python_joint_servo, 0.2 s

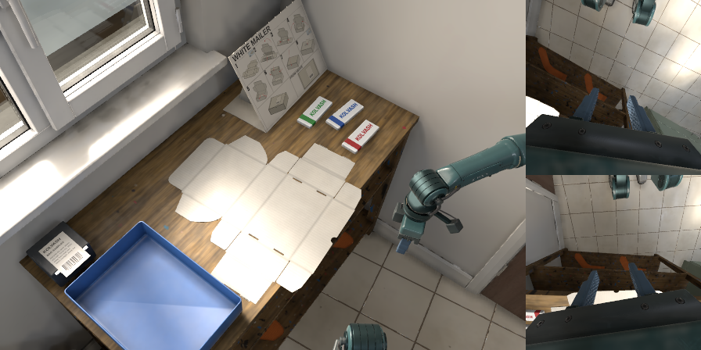R joints 131 53 -123 107 -66 83 -137, 430 -255 156, 0 4 -100, -4 100 4, 53. L joints 94 28 -82 96 96 -97 71, 460 78 128, 0 -5 -100, -5 100 -5, 52. Torso joints 266. Base. Camera 520 392 1185, 24 -54 -81, -92 -40 0
right.servo_j([2.281, 0.920, -2.146, 1.864, -1.144, 1.455, -2.386])
right.gripper.move(0.053)
left.servo_j([1.649, 0.483, -1.436, 1.668, 1.670, -1.690, 1.245])
left.gripper.move(0.052)
torso.move(0.266)
base.move(0.000, 0.000, 0.000)

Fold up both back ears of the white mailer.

right.servo_j([2.177, 0.761, -2.120, 1.692, -1.114, 1.384, -2.431])
right.gripper.move(0.040)
left.servo_j([1.636, 0.593, -1.429, 1.644, 1.665, -1.684, 1.137])
left.gripper.move(0.040)
